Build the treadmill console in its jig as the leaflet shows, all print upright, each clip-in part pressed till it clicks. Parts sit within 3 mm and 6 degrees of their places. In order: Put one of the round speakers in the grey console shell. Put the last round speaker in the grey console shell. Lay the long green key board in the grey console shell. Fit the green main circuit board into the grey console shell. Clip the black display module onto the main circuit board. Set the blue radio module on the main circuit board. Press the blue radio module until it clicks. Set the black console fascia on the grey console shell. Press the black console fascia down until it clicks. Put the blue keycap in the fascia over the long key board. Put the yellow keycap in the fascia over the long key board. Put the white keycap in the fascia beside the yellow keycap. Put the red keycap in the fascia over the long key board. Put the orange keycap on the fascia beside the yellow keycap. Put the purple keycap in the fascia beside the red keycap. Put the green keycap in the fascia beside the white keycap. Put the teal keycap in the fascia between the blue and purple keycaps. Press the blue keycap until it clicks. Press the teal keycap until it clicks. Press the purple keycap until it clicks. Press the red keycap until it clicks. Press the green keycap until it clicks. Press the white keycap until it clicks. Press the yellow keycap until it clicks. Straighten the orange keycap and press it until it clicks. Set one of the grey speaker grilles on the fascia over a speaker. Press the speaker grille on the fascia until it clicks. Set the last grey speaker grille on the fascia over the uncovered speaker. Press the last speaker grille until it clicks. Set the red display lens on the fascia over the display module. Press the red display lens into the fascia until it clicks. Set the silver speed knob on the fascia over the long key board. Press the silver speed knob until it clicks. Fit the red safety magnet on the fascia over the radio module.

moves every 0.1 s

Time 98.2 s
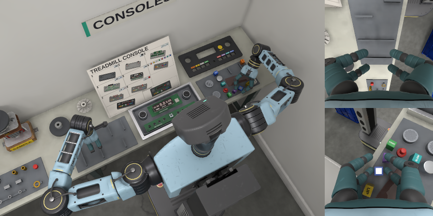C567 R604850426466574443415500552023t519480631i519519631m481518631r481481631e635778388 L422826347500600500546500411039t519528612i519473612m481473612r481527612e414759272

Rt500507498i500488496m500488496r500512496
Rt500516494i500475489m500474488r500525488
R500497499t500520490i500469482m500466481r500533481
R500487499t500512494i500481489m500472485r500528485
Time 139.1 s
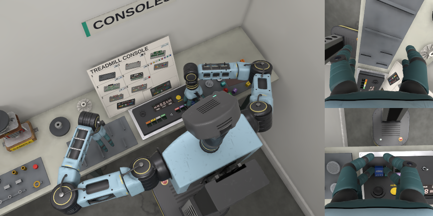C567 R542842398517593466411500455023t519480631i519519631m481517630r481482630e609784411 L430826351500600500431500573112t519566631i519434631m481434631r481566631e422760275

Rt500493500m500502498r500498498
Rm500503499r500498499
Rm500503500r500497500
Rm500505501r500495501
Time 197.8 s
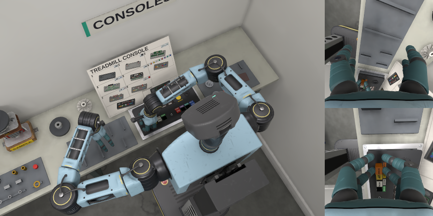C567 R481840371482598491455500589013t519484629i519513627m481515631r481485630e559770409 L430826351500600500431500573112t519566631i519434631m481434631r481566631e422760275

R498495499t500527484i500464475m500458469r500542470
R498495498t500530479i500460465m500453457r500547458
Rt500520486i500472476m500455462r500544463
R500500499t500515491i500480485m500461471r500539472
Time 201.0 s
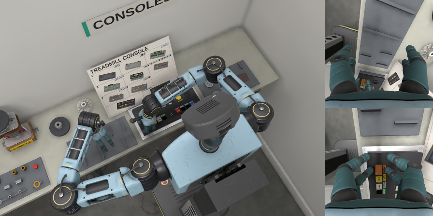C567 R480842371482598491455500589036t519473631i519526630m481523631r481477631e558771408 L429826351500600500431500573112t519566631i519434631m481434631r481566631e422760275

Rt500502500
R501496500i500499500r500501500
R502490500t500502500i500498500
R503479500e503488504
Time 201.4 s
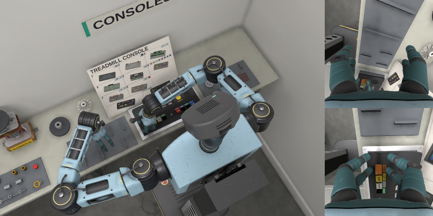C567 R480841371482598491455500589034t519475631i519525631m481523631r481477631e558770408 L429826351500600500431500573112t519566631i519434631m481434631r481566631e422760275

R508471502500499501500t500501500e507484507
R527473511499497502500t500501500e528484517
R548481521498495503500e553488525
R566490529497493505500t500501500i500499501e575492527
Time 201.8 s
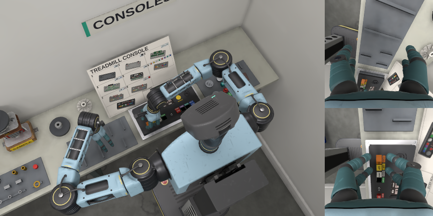C567 R487832374480597490452499588032t519476631i519524631m481523631r481477631e567765413 L429826351500600500431500573112t519566631i519434631m481434631r481566631e422760275

R575495533496492505500i500501500
R578498534496492505500t500506498i500493498m500492498r500508498
R579499534496492505500t500501500i500499500m500499500r500501500
R579500533496492504500t500507498i500489497m500490497r500510497
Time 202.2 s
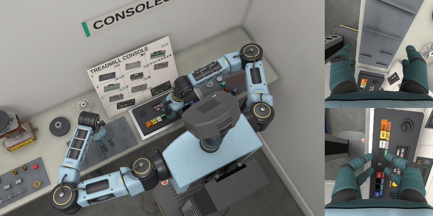C567 R513830385473595483445499583025t519480630i519521630m481520630r481481630e599764418 L430826351500600500431500573112t519566631i519434631m481434631r481566631e422760275

R580500533496491504500t500499501i500501501m500502501r500498501
R579500534496491504500
R579499534496491504500
R579500534495492504500r500497501
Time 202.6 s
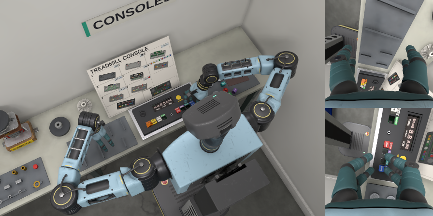C567 R540830397470592476436499577025t519479631i519520631m481520631r481480631e631763406 L430826351500600500431500573112t519566631i519434631m481434631r481566631e422760275

R579500534495492504500t500499500
R579500534495492504500
R579499534495491504500
R578499533495491504500
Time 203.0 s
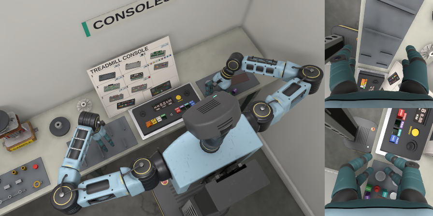C567 R567830408467589468429499571027t519478631i519521631m481521631r481479631e649760389 L430826351500600500431500573112t519566631i519434631m481434631r481566631e422760275

R574500533495492503500
R566506528496493503500
R555513523497494502500
R537523515498496501500
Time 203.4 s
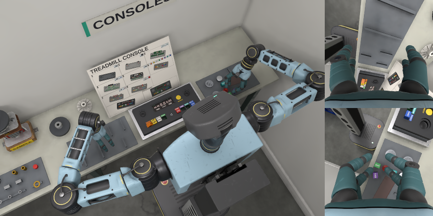C567 R590831418466585461423499564027t519478631i519521631m481521631r481479631e653759383 L430826351500600500431500573112t519566631i519434631m481434631r481566631e422760275

R521530508
R509529503
R503522501500499499500
R501512499
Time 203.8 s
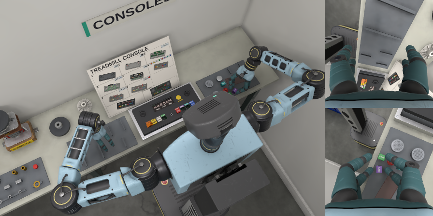C567 R596840421466585459422500563027t519478631i519521631m481521631r481479631e651760385 L430826351500600500431500573112t519566631i519434631m481434631r481566631e422760275

R501505499
hold
hold
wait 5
R499500499
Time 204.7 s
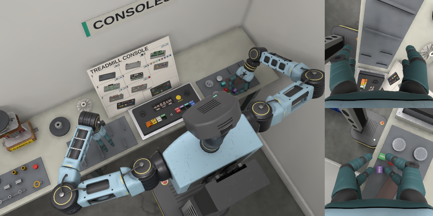C567 R596842421467585459422500562027t519478631i519521631m481521631r481479631e651760386 L430826351500600500431500573112t519566631i519434631m481434631r481566631e422760275

hold
hold
hold
R499505499
R498511500
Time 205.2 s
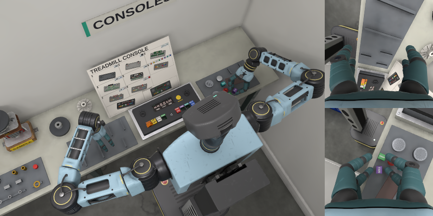C567 R595842421467585459422500562027t519478631i519521631m481521631r481479631e651760386 L430826351500600500431500573112t519566631i519434631m481434631r481566631e422760275

R498515500
R499515500
R500510499
Rt500505500i500496500m500495500r500505500
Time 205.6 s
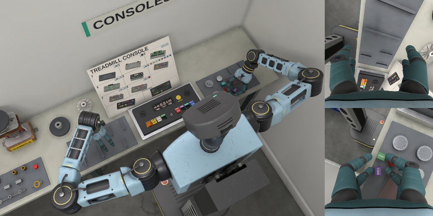C567 R595847421467585458422500562027t519478631i519521631m481521631r481479631e649762388 L430826351500600500431500573112t519566631i519434631m481434631r481566631e422760275

hold
Rt500505500i500496500m500495500r500505500
Rt500504500i500496500m500496500r500504500
Rt500503499i500496499m500495499r500505499
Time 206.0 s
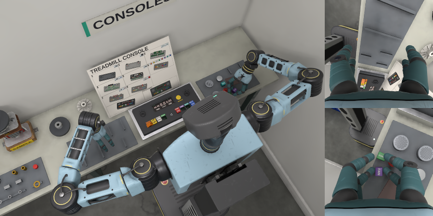C567 R595848421467585459422500562018t519484631i519517631m481517631r481484631e649762388 L430826351500600500431500573112t519566631i519434631m481434631r481566631e422760275

Rt500511496i500483494m500483493r500518493
R500497500t500518491i500473485m500471484r500529484
R500487500i500474486m500471484r500529484
R500474499t500493503i500509504m500500501r500500501
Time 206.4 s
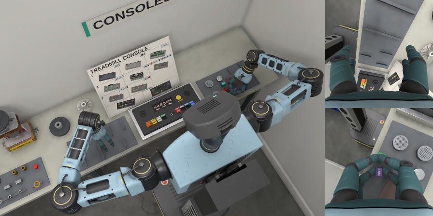C567 R595846421467585459422500562000t519494627i519504626m481514630r481486631e649762388 L430826351500600500431500573112t519566631i519434631m481434631r481566631e422760275

R497461497500501500500t500492504m500500501r500500501
R490455495500502500500t500492504i500510505
R472461488500505500500m500498500
R453472481500508501500r500502499
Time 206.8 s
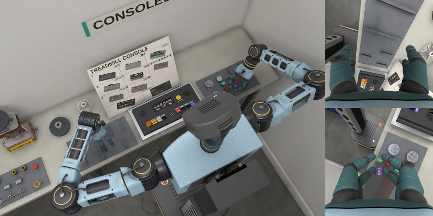C567 R591833420466585460424500564012t519485631i519513631m481516632r481484632e652759384 L430826351500600500431500573112t519566631i519434631m481434631r481566631e422760275

R438482474499510501500t500501500m500497499
R430488471499512501500t500501500m500496499r500503499
R426491469500513501500r500503499
R425492468500513501500
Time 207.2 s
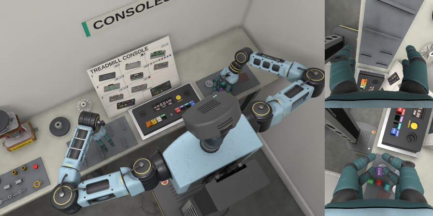C567 R572828412462585464431500573012t519486631i519514631m481516632r481484632e650760388 L430826351500600500431500573112t519566631i519434631m481434631r481566631e422760275

R425491468500513501500m500496499r500504499
R426491469500513501500e468508536
R429492469500513501500m500495498r500504498e463507537
R434494471500512502500e457506536
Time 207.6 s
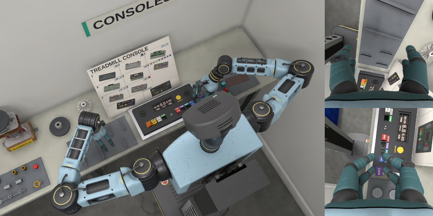C567 R543825401457586471445500583012t519486631i519514631m481515632r481484632e639763400 L430826351500600500431500573112t519566631i519434631m481434631r481566631e422760275

R444503475500510502500r500505498
R456513481500508502500m500495498
R472524487
R486530493r500506498
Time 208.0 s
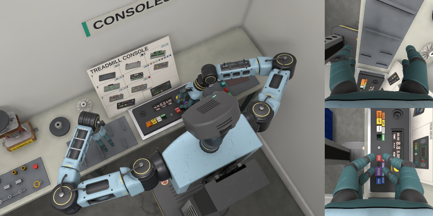C567 R526829394454585476453500588012t519486631i519514631m481515631r481484631e626766409 L430826351500600500431500573112t519566631i519434631m481434631r481566631e422760275

R496528497500501501500m500495498
R500521499
R501511499r500507498
Rm500494498
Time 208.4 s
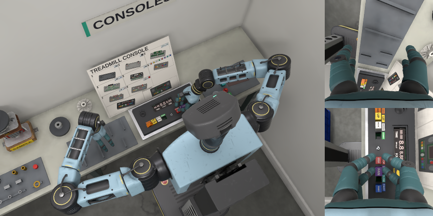C567 R524837394453585476454500589012t519486631i519514631m481515631r481484631e624770409 L430826351500600500431500573112t519566631i519434631m481434631r481566631e422760275

hold
Rr500507498
hold
Rr500508498
hold
Rm500493498
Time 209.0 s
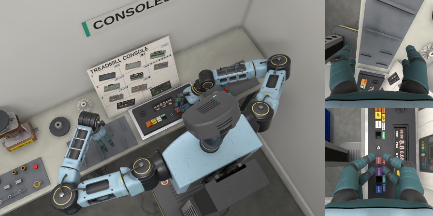C567 R524837394453585476454500589012t519486631i519514631m481515631r481485631e624770409 L430826351500600500431500573112t519566631i519434631m481434631r481566631e422760275

hold
hold
R500503499500499500500
R500506498m500492497r500508497
R500508498
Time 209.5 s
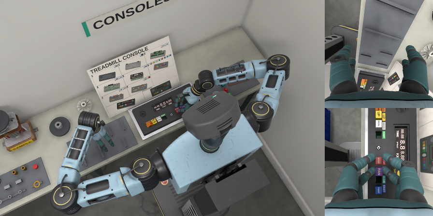C567 R524838393453585475453500588012t519486631i519514631m481515631r481485631e624770410 L430826351500600500431500573112t519566631i519434631m481434631r481566631e422760275

R500509499500499500500m500491497
R501509499
R501509499
R501507499r500508497
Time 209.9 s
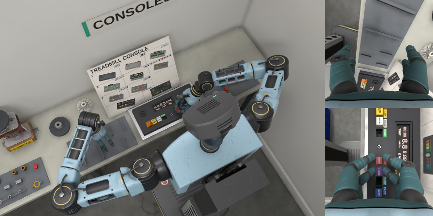C567 R524841393453585475453500588012t519486631i519514631m481515631r481485631e623772410 L430826351500600500431500573112t519566631i519434631m481434631r481566631e422760275

Rm500491497
hold
Rm500490497r500509497
hold
hold
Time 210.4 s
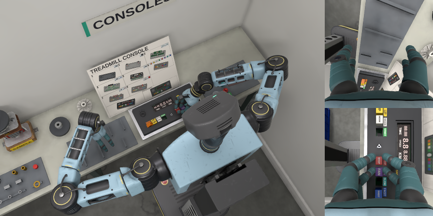C567 R524842393453585475453500588012t519486631i519514631m481515631r481485631e623772410 L430826351500600500431500573112t519566631i519434631m481434631r481566631e422760275

hold
Rt500491500i500508500m500499497r500500498
Rm500501497r500498498
Rm500502498r500497498
Rm500503499r500497499
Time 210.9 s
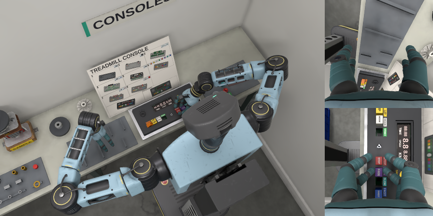C567 R524842393453585475453500588027t519478631i519521631m481516629r481483630e623772410 L430826351500600500431500573112t519566631i519434631m481434631r481566631e422760275

Rm500504500r500496500
Rm500505501r500495501
Rm500504502
Rr500497501
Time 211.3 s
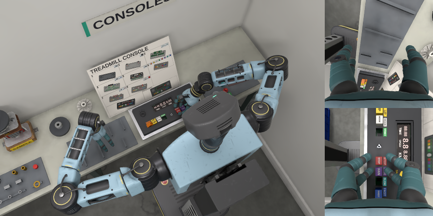C567 R524842393453585475453500588029t519477631i519522631m481521630r481478630e623772410 L430826351500600500431500573112t519566631i519434631m481434631r481566631e422760275

R501497500m500502501
R501494500
R501485500
R502475500
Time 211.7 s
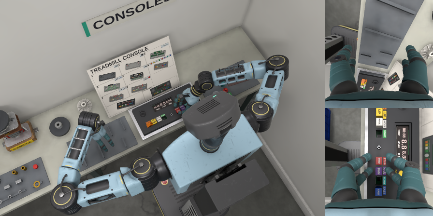C567 R524839393453585475453500588029t519477631i519522631m481522631r481478631e623771410 L430826351500600500431500573112t519566631i519434631m481434631r481566631e422760275

R512470504501493499500
R528472509501481498500
R546479515502469497500
R558488519502460497500
